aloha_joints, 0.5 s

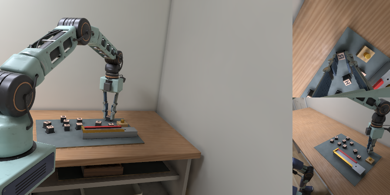R joints 0 60 -6 54 5 66 -1, 693 -39 40, 0 -1 -100, -8 -100 1, 22. Torso joints 346. Camera -541 -471 482, 95 20 -25, 23 -96 12
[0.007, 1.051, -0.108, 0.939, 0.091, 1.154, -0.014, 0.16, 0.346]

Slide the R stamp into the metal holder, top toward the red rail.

[0.022, 0.977, -0.092, 0.946, 0.070, 1.218, -0.107, 0.09, 0.346]
